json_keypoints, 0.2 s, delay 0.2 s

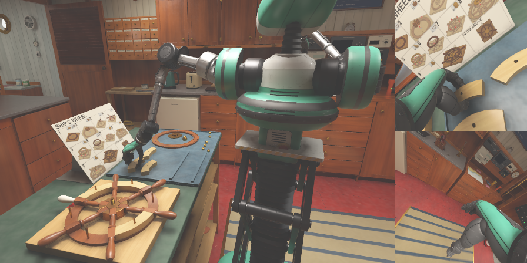R 596 14 471, 0 0 -100, 100 0 0, 96, tips 15 -12 123, 21 106 124, 4 106 125, -13 107 122, -28 104 102. L -88 648 35, 0 0 -100, 21 -98 0, 29, tips 15 -23 124, 24 -67 125, 6 -68 125, -10 -41 58, -22 -40 53. Base. Camera -876 -70 558, 85 40 -34, 42 -91 -2
{"right": {"points": [595.8, 14.4, 591.1, 537.5, 14.4, 471.3, 653.5, 14.3, 471.0], "thumb": [14.9, -12.0, 123.1], "index": [21.1, 105.6, 124.2], "middle": [3.9, 106.3, 125.3], "ring": [-12.6, 106.7, 121.6], "little": [-28.2, 104.4, 102.2]}, "left": {"points": [-87.9, 647.4, 154.8, -83.0, 623.5, 34.7, -93.1, 671.7, 34.8], "thumb": [15.3, -23.3, 124.2], "index": [24.1, -67.4, 125.3], "middle": [6.4, -67.7, 125.5], "ring": [-10.0, -41.2, 58.0], "little": [-21.6, -40.5, 52.5]}, "base": [0.0, 0.0, 0.000]}

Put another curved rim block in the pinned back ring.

{"right": {"points": [596.1, 13.8, 591.0, 537.8, 13.9, 471.2, 653.8, 13.8, 470.9]}, "left": {"points": [-125.1, 631.7, 223.3, -118.6, 615.2, 103.4, -130.5, 647.8, 103.3], "thumb": [16.5, -42.7, 119.2], "index": [22.9, -58.6, 123.1], "middle": [6.0, -57.9, 122.2], "ring": [-10.0, -42.1, 56.2], "little": [-21.4, -41.0, 51.5]}, "base": [-0.1, 0.0, 0.000]}
